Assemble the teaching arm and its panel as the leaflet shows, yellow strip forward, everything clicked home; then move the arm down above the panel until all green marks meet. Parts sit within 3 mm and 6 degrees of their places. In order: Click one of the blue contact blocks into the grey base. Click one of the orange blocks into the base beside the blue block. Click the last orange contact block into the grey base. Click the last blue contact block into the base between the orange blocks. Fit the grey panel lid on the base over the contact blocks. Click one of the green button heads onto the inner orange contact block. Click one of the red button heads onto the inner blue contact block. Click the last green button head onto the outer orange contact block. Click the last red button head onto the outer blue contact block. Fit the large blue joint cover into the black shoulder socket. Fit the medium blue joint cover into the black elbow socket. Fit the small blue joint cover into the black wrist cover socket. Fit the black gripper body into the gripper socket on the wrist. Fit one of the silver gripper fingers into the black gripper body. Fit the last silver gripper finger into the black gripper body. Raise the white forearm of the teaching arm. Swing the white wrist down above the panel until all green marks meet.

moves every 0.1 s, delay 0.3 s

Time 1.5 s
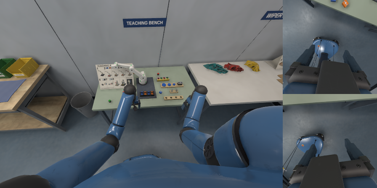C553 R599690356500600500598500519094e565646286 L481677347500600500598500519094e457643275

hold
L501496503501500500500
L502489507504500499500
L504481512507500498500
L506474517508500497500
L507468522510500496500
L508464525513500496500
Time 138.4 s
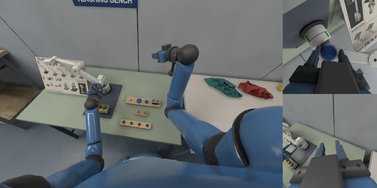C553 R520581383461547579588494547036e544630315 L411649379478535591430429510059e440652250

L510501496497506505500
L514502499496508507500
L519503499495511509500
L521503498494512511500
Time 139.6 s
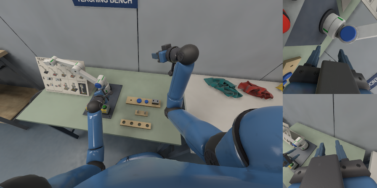C553 R520580383461547579588494547036e544630315 L433652372499549587470417547059e442653247

L523507498494513510500
L522506498494513510500
L522506498494514510500
L522506498494514510500
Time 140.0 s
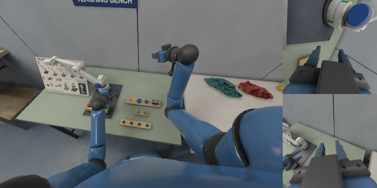C553 R520580383461547579588494547036e544630315 L444655371508559581498419559059e442652250

L523506498494513510500
L522506498494513511500
L522506498494513511500
L521506497494513510500
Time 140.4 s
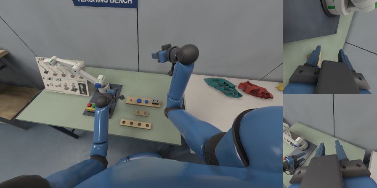C553 R520580383461547579588494547036e544630315 L453657370513566574520425564059e444651255

L521505497494514510500
L521505497494514510500
L521505497494513510500
L520506497494513510500
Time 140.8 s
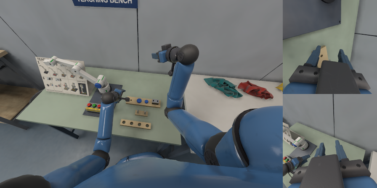C553 R520580383461547579588494547036e544630315 L463660369516575564545437563059e446650260

L520505497494513510500
L520505496494513510500
L520504497494514510500
L519504497494514510500
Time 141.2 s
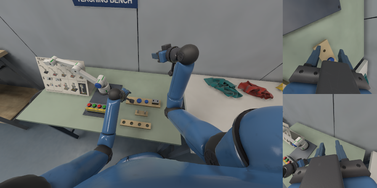C553 R520580383461547579588494547036e544630315 L472663368515583553566451557059e450647266

L518504497495513511500
L518504497495513510500
L518504496494513510500
L518504496494514510500
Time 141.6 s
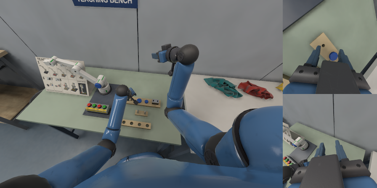C553 R520580383461547579588494547036e544630315 L481665366511590543584468544059e455644272

L516504497494513510500
L514504498494512510500
L512504498495511508500
L509503498497509506500
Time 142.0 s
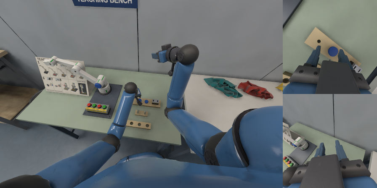C553 R520580383461547579588494547036e544630315 L489667365505594533595486527059e460641277

L505503498498506505500
L502501499
L501500500
hold
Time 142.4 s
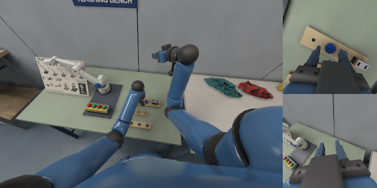C553 R520581383461547579588494547036e544630315 L493669364498596526599499513059e464638280

hold
L500507502
L500514504
L499515504499501500500
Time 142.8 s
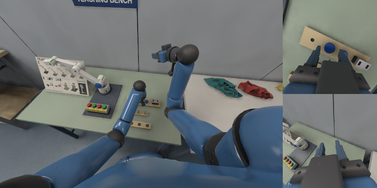C553 R520580383461547579588494547036e544630315 L494669364497597526599500512059e464638280

L499513503
hold
L500502500
hold
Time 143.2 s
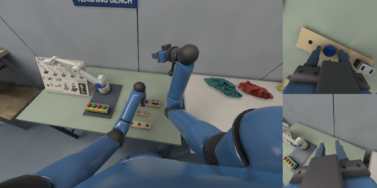C553 R520581383461547579588494547036e544630315 L494675366497597525599500511059e464638280

hold
L500499500500500500460
L500500500500500500460
L500500499500500500460
hold
L500499500500500500460
